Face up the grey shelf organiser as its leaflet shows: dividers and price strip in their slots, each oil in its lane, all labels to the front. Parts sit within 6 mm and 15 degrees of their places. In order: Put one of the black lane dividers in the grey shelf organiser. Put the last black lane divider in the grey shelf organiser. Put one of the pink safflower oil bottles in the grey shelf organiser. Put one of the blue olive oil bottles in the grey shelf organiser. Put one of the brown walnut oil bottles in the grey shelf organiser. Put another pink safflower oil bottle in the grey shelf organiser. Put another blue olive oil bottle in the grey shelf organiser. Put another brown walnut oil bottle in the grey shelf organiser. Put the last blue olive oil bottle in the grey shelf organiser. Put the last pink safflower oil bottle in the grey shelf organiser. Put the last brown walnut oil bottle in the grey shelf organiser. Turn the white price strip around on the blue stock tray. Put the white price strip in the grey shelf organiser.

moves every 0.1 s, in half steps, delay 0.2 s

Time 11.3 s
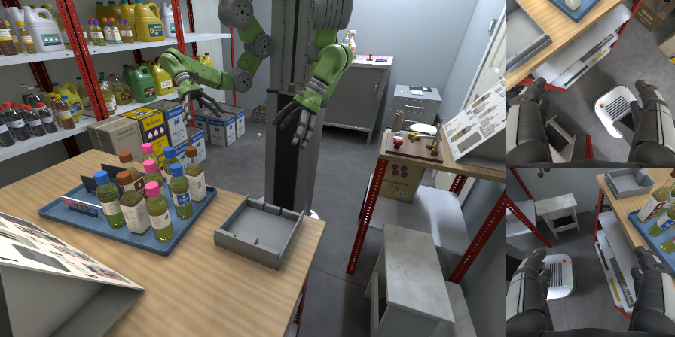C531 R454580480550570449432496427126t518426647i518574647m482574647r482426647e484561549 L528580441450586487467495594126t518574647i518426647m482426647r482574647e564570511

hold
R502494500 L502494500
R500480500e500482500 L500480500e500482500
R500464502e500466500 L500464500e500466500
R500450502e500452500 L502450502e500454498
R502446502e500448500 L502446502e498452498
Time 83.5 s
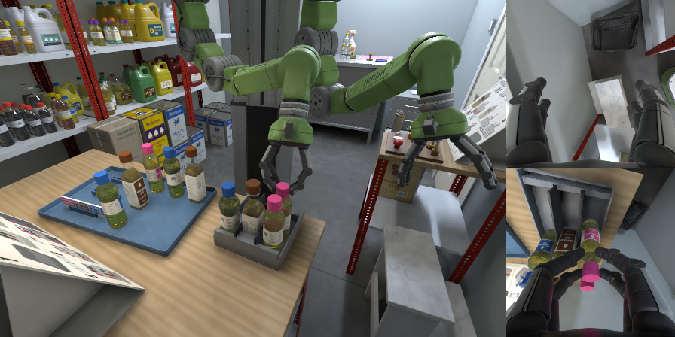C531 R516580365488591460596500471013t518485647i518514647m482519645r482481645e477536451 L599574362519591462432540562126t518574647i518426647m482426647r482574647e556556445

hold
R498500502t500492499i500506499m500508500r500492500
hold
Rt500494500i500507500
Ri500505500m500505500r500495500
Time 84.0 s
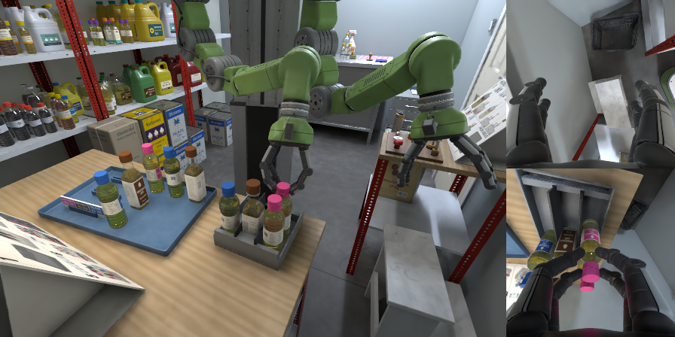C531 R516580365488591460596500471019t518481647i518516647m482522645r482478645e477536451 L599574362519591462432540562126t518574647i518426647m482426647r482574647e556556445

Rm500501501r500499501
hold
Rm500499501r500501501
hold
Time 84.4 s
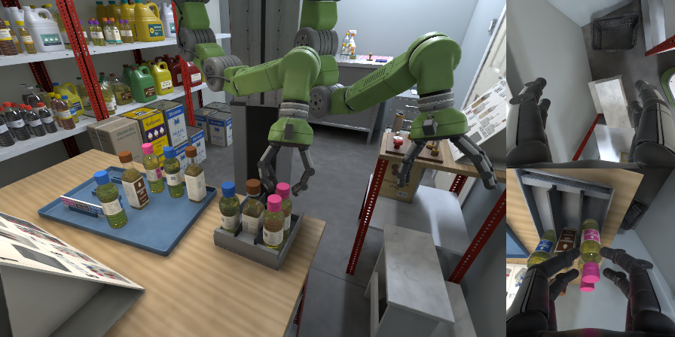C531 R516580365488591460596500471029t518477647i518523646m482527646r482473646e477536451 L599574362519591462432540562126t518574647i518426647m482426647r482574647e556556445

Rm500499500
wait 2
R496484504t500493500i500507500m500503500r500497500
R491466505t500488500i500512500m500508500r500492500
R473446507i500511500m500508500
R451436509
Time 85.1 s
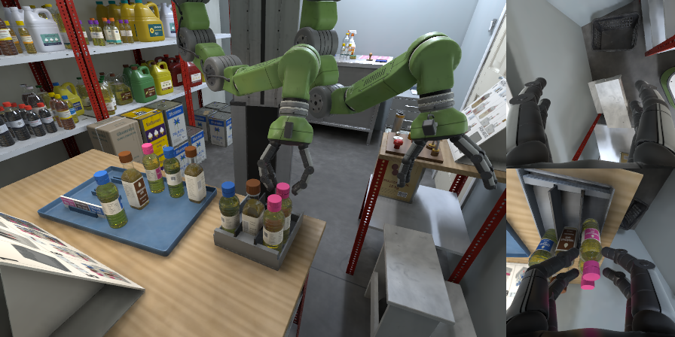C531 R515577365488591460596500471041t518471647i518528647m482529646r482471646e477535451 L599574362519591462432540562126t518574647i518426647m482426647r482574647e556556445

R424442512500502500500
R406456516t500499500
R393470518
R391482518
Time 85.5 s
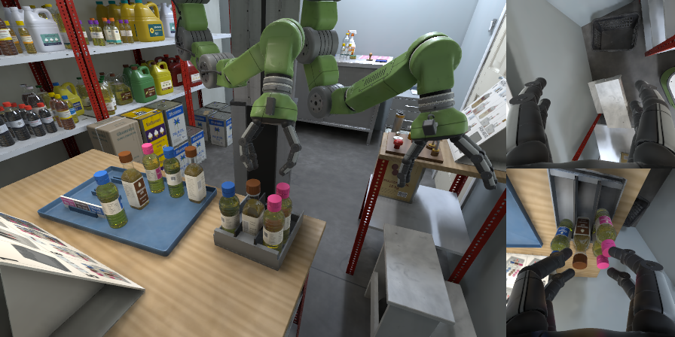C531 R502565367488591459596499471053t518465647i518535646m482535646r482466646e470534454 L599574362519591462432540562126t518574647i518426647m482426647r482574647e556556445

R389492518502502502500
R389496518e461518528 Le500498498
R389498518500504502500
R389498518
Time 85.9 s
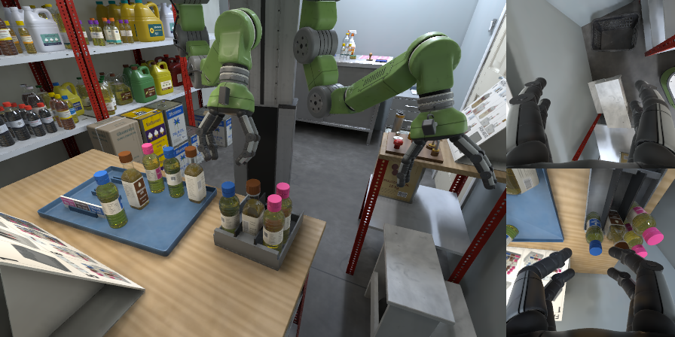C531 R479563370488591460596500471053t518465647i518535646m482535646r482466646e461537461 L599574362519591462432540562126t518574647i518426647m482426647r482574647e556555445

R389498518
R391500518
R391500518500502502500
R391500518500504502500
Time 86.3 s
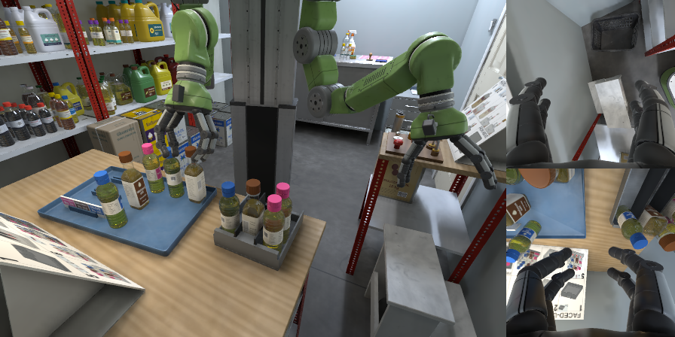C531 R456563374488591460595500470053t518465647i518535646m482535646r482466646e454540468 L599574362519591462432540562126t518574647i518426647m482426647r482574647e556555445

R391502518
R391504518
R391510518
R396516517500502502500
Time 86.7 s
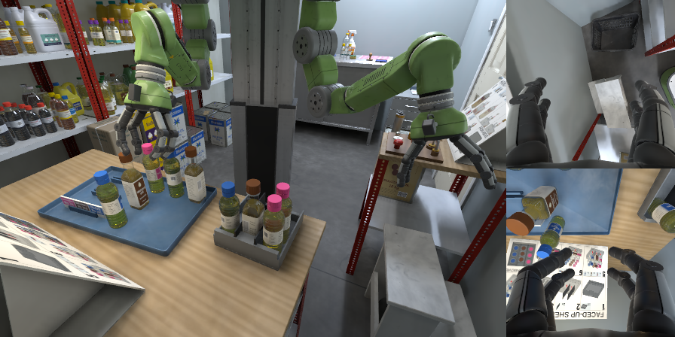C531 R434563377487591460595500468053t518465647i518535646m482535646r482466646e450541471 L599574362519591462432540562126t518574647i518426647m482426647r482574647e556555445

R408526516
R426534514
R455534509
R479530506
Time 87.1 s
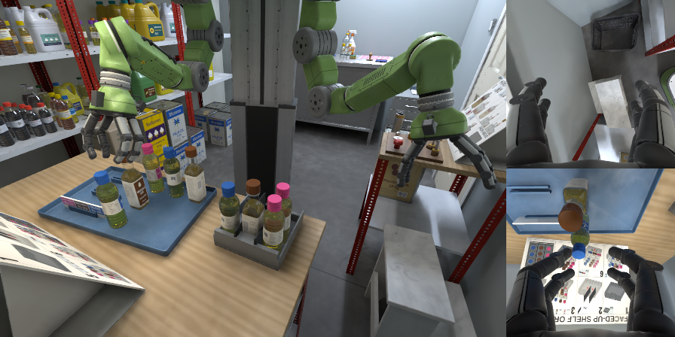C531 R414568380487591460595500468053t518465647i518535646m482535646r482466646e447542471 L599574362519591462432540562126t518574647i518426647m482426647r482574647e556555445

R494518503
hold
hold
hold
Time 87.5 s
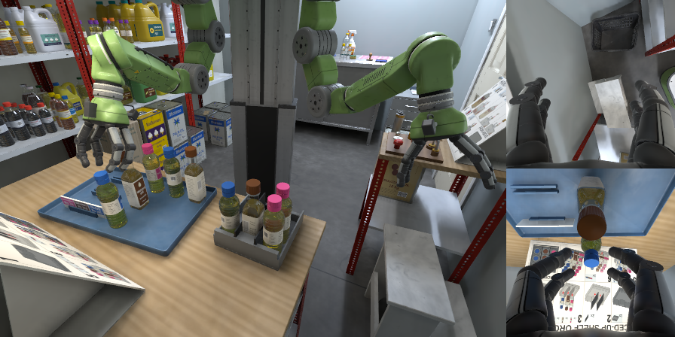C531 R411573380486591460595500468053t518465647i518535646m482535646r482466646e447544472 L599574362519591462432540562126t518574647i518426647m482426647r482574647e556555445

R500514500t500503500i500497500m500497500r500502500
R500528500t500505500i500495500m500495500r500505500
R500534500t500505500
R500530502t500506500i500495500m500495500r500504500
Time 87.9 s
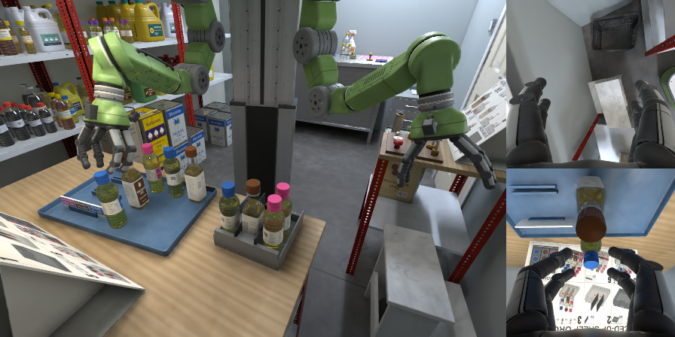C531 R411577380486591460595500467047t518469647i518532647m482532646r482468646e448545472 L599574362519591462432540562126t518574647i518426647m482426647r482574647e556555445

R500518502i500495500m500495500r500504500
Rt500506498i500491498m500492498r500508498
Rt500501500i500498500m500499500r500501500
Rm500500501r500501500
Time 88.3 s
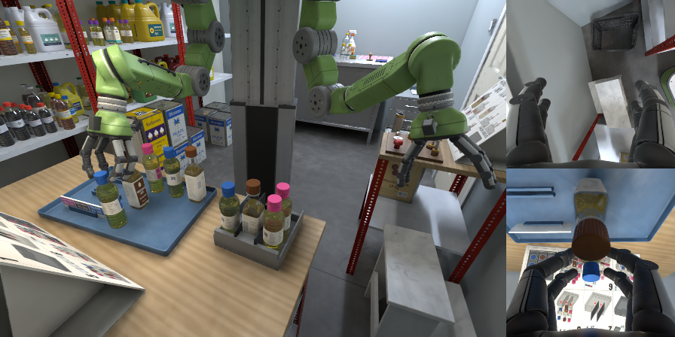C531 R411580380486591460595501467036t518474646i518526646m482526646r482473646e448546473 L599574362519591462432540562126t518574647i518426647m482426647r482574647e556555445

Rt500508501i500494502m500494502r500506502
Rt500511500i500494501m500487496r500512497
Ri500492500m500487496r500513496
Ri500493500m500487496r500513496
Ri500495499m500487495r500513495
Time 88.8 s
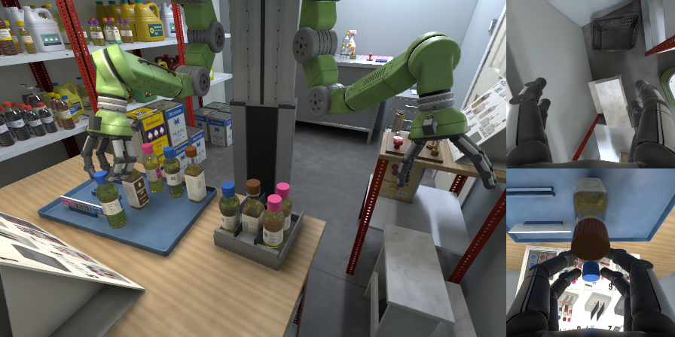C531 R411580380486591460595501467021t518483647i518520647m482520646r482480646e448546473 L599574362519591462432540562126t518574647i518426647m482426647r482574647e556555445

hold
hold
hold
hold
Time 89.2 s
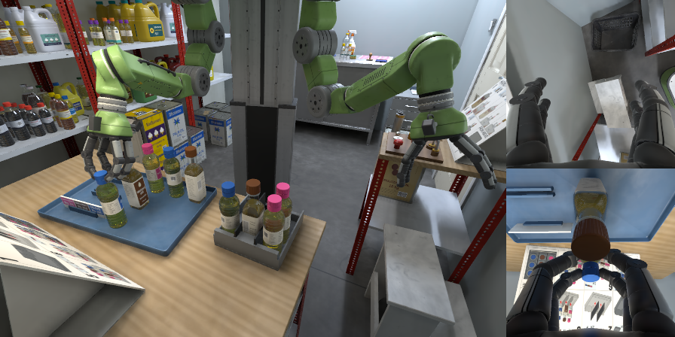C531 R411580380486591460595501467013t518485646i518514646m482519645r482480645e448546473 L599574362519591462432540562126t518574647i518426647m482426647r482574647e556555445

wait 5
R502482502
R508464503
R524446503498498500500
R542434505500496500500e503486494
R566438507500492500500e506488497
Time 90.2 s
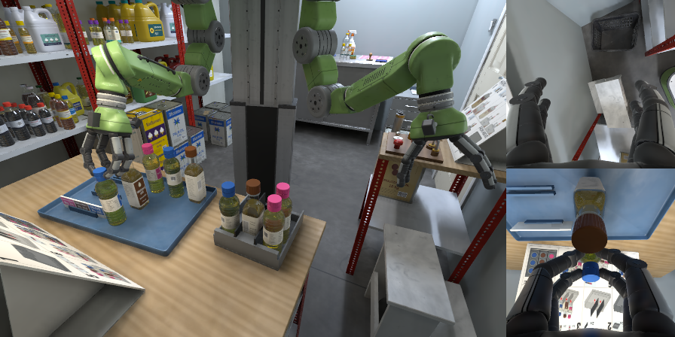C531 R413575380486590460595500468013t518485647i518514646m482519645r482480645e448544473 L599574362519591462432540562126t518574647i518426647m482426647r482574647e556555445

R584448507500488500500
R597466511500486498500
R601478513500484498500
R603488515500484498500
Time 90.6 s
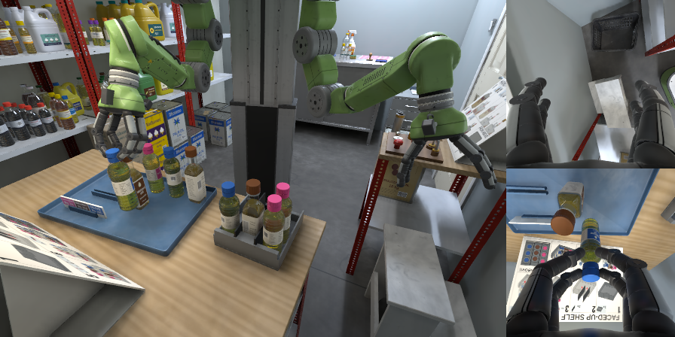C531 R427564381488590459596501474013t518485647i518514646m482519645r482481645e450542474 L599574362519591462432540562126t518574647i518426647m482426647r482574647e556555445

R603494515502482498500
R605498518500482498500
R605500516500482498500
R605500514500482498500
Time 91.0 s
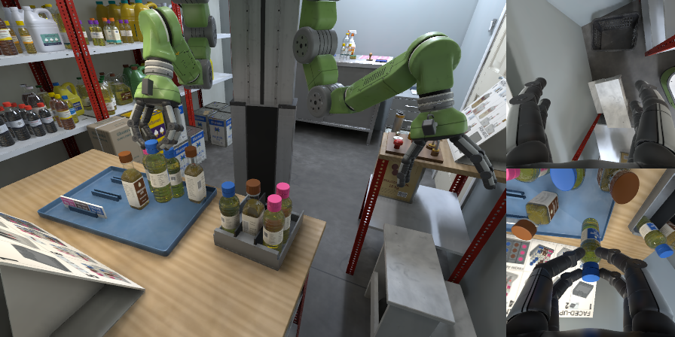C531 R452562384494590458599501486013t518485647i518514646m482519645r482481645e452541478 L599574362519591462432540562126t518574647i518426647m482426647r482574647e556555445

R606500510500484498500
R606500504500486500500
R603498495500486498500
R588498484500488498500
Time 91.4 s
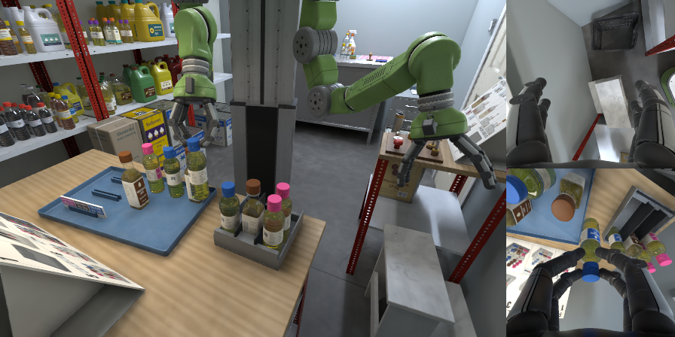C531 R471562385498590457600501496013t518485647i518514646m482519645r482481645e454540477 L599574362519591462432540562126t518574647i518426647m482426647r482574647e556555445

R573498474500492498500
R551498476
R532498481
R513498493498498498500
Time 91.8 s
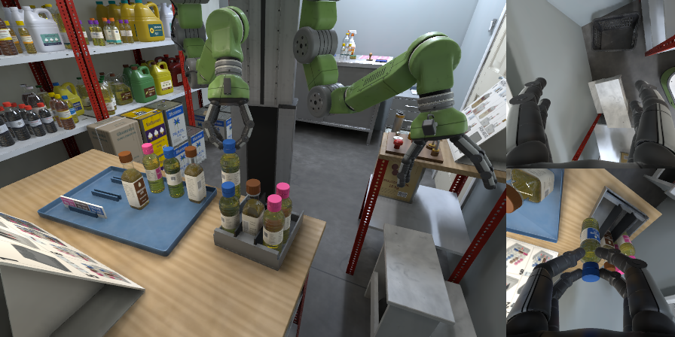C531 R489562381500591458600501503013t518485646i518514646m482519645r482481645e459539469 L599574362519591462432540562126t518574647i518426647m482426647r482574647e556555445

R504498500
hold
hold
hold
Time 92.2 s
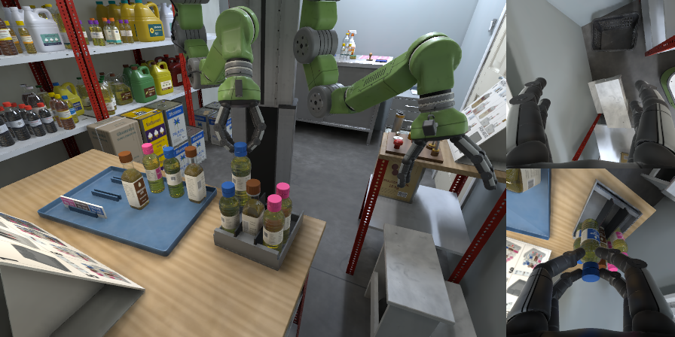C531 R492562379501591458600500504013t518485646i518514646m482519645r482481645e460538468 L599574362519591462432540562126t518574647i518426647m482426647r482574647e556555445

hold
R498498502
hold
R498498504
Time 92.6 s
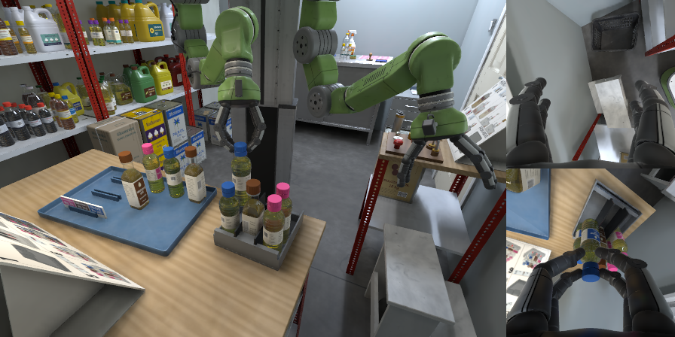C531 R492562379502591458600500504013t518485646i518514646m482519645r482481645e460538468 L599574362519591462432540562126t518574647i518426647m482426647r482574647e556555445

R498498504
hold
hold
R498504504
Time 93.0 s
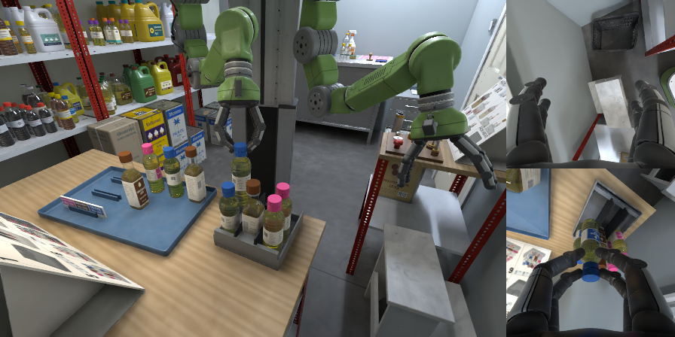C531 R492562379502591458600500504013t518485646i518514646m482519645r482481645e460539468 L599574362519591462432540562126t518574647i518426647m482426647r482574647e556555445

R498510504
R496518502500500500500e500514500 Le500498500
R496522500
R496530496
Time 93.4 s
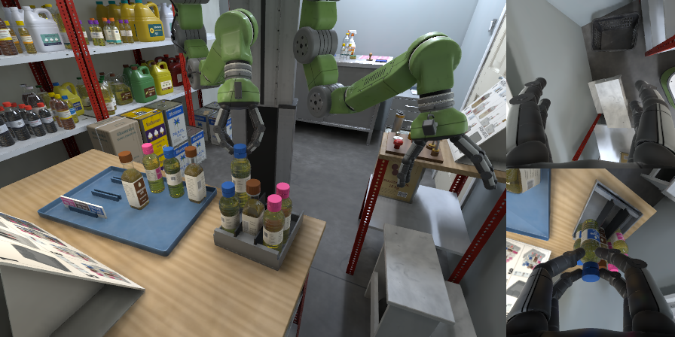C531 R492564379502591458600500504013t518485646i518514646m482519645r482481645e459540469 L599574362519591462432540562126t518574647i518426647m482426647r482574647e556555445

R497534494500500500500
R496536496
R496536498
R496536502
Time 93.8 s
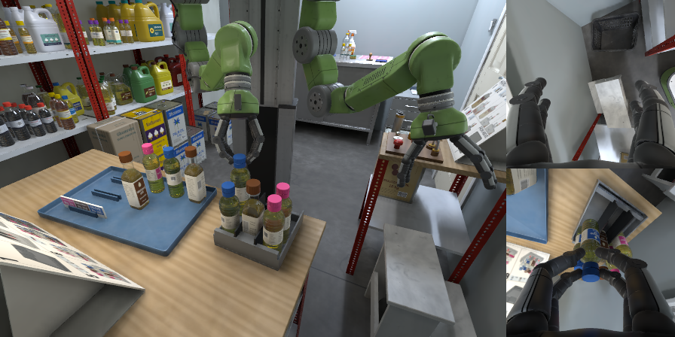C531 R491571378501591458600500504013t518485646i518514646m482519645r482481645e459542469 L599574362519591462432540562126t518574647i518426647m482426647r482574647e556555445

R498532504
R498524504
R500516504
R500508502
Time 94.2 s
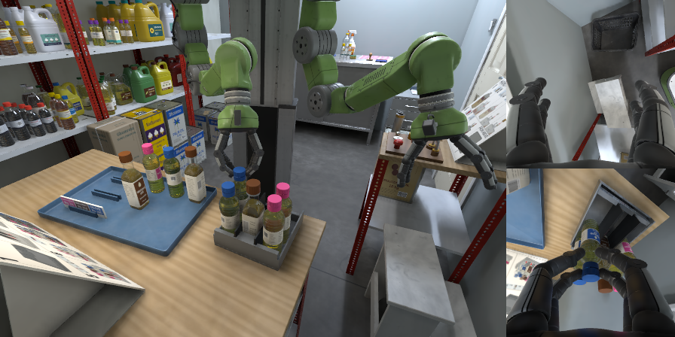C531 R491578377501591458600500504013t518485646i518514646m482519645r482481645e458545470 L599574362519591462432540562126t518574647i518426647m482426647r482574647e556555445

hold
hold
R498500504
Rt500492500i500508500m500508500r500492500
hold
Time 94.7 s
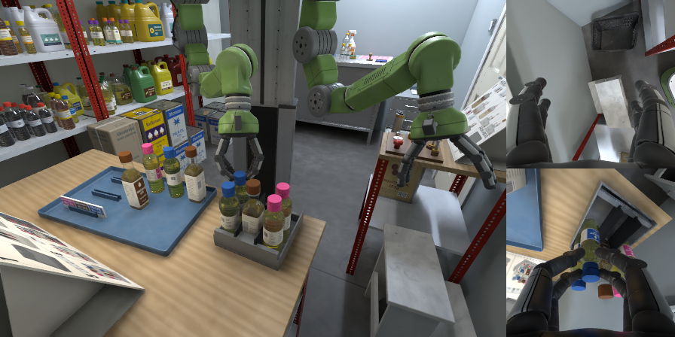C531 R491580377501591458600500504013t518485646i518514646m482519645r482480645e458545471 L599574362519591462432540562126t518574647i518426647m482426647r482574647e556555445

Rm500507499r500493499
Rm500506500r500495500
Rm500502501r500499501
Rm500500502r500501502
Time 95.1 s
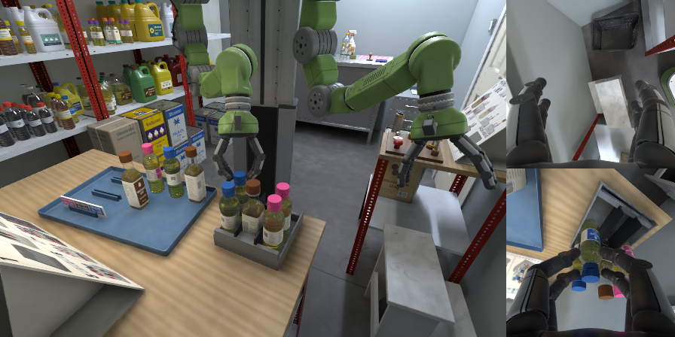C531 R491580377501591458600500504028t518477647i518522646m482526645r482473644e458545471 L599574362519591462432540562126t518574647i518426647m482426647r482574647e556555445

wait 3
Rm500499500
hold
hold
R498484504t500493500i500508500m500504500r500496500
R493466505502498500500t500488500i500513500m500509500r500491500
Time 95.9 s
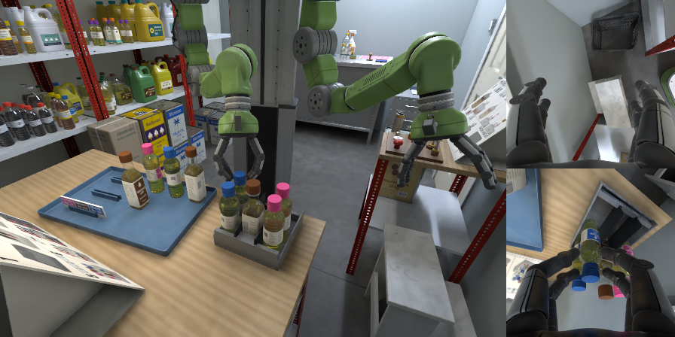C531 R491580377501591458600500504029t518477647i518522646m482526646r482474646e458545471 L599574362519591462432540562126t518574647i518426647m482426647r482574647e556555445

R480446514502490502500
R467436525504480502500
R452444535506470503500
R443460542508464503500
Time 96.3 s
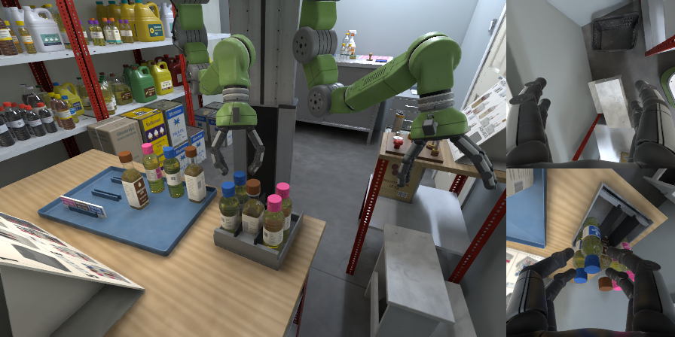C531 R488572379503591459600501509052t518466647i518534646m482534646r482466646e457542471 L599574362519591462432540562126t518574647i518426647m482426647r482574647e556555445

R439476543508462503500
R441486542506462503500
R441494542506462503500
R441498542504462502500
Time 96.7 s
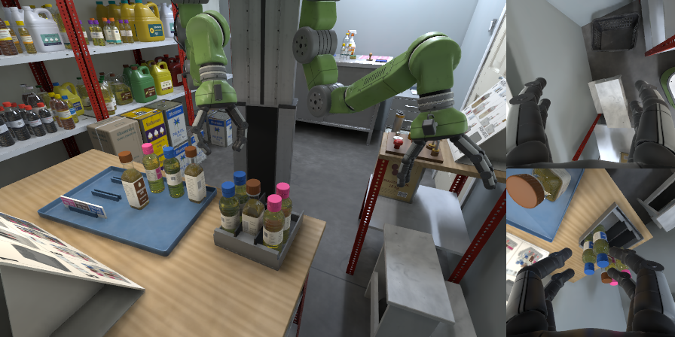C531 R477565387511593465594502533054t518465647i518535646m482535646r482465646e453541477 L599574362519591462432540562126t518574647i518426647m482426647r482574647e556555445

R439502543504462500500
R436506547504462500500
R436510547502466500500
R441516544502472500500
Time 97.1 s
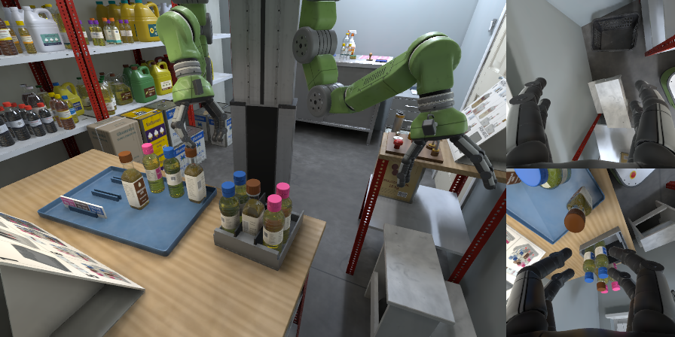C531 R465564396520594471581501558054t518465647i518535646m482535646r482465646e452540484 L599574362519591462432540562126t518574647i518426647m482426647r482574647e556555445

R456520531502484500500
R476522519502494500500
R489514509
hold
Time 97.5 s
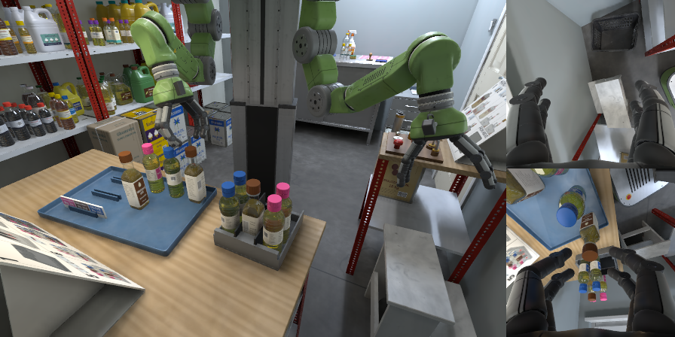C531 R455568403524594476570500571054t518465647i518535646m482535646r482465646e453541488 L599574362519591462432540562126t518574647i518426647m482426647r482574647e556555445

hold
hold
R500514502t500505500i500495500m500495500r500504500
R500528502500498500500
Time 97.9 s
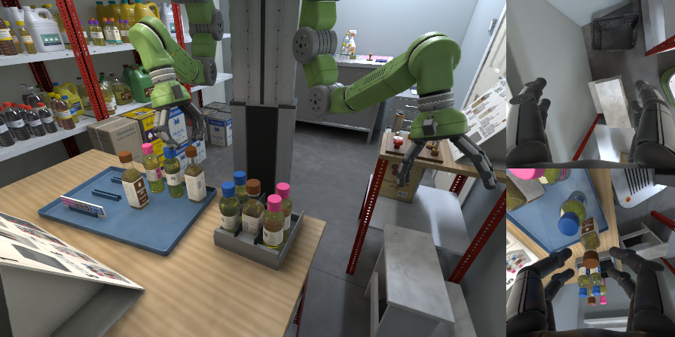C531 R454569404524594476570500571054t518465647i518535646m482535646r482465646e453541488 L599574362519591462432540562126t518574647i518426647m482426647r482574647e556555445

R500534504t500505500m500495500r500505500
R500528504t500504500i500495500m500495500r500504500
R500516502t500501500i500499500m500499500r500501500
Rt500506498i500491498m500491498r500509498
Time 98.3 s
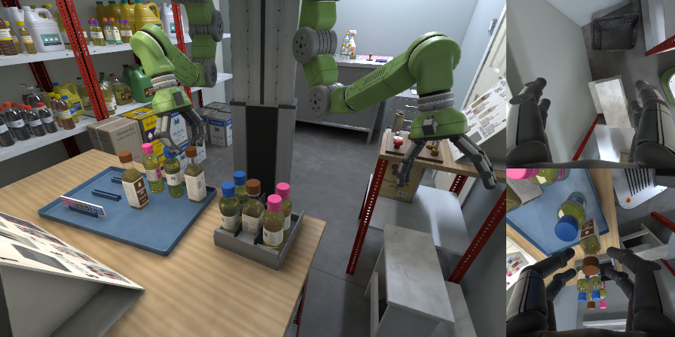C531 R454575404525594477570500572044t518470647i518531646m482530646r482469646e453543490 L599574362519591462432540562126t518574647i518426647m482426647r482574647e556555445

Rt500501500i500498500m500498500r500502500
Rt500504499i500494499m500494499r500505499
Rt500498501i500502501m500502501r500498501
Rm500502501
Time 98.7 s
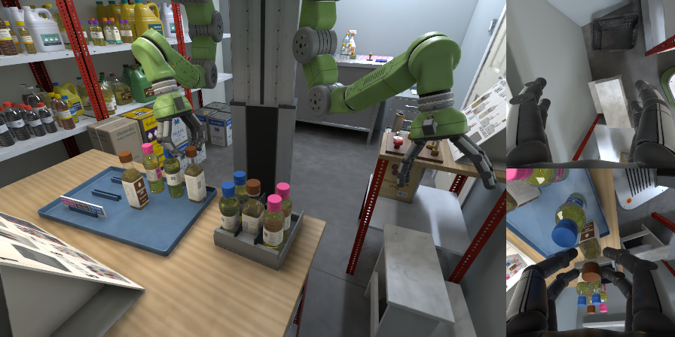C531 R454576404524594476570500572034t518475646i518524646m482524646r482475645e453544490 L599574362519591462432540562126t518574647i518426647m482426647r482574647e556555445

Rt500511501i500494502m500494502r500506502
Ri500494501m500487496r500513496
Rt500510500i500492500m500487496r500513496
Ri500493499m500487496r500513496
R500498502498500500500m500487496r500513496
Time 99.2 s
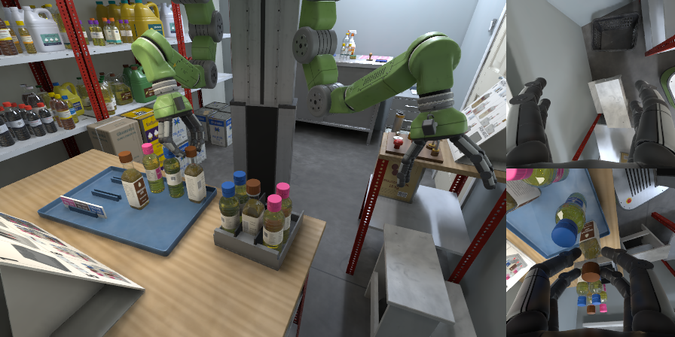C531 R454576404524594476570500572021t518484647i518521647m482520646r482479646e453544490 L599574362519591462432540562126t518574647i518426647m482426647r482574647e556555445

hold
hold
hold
hold
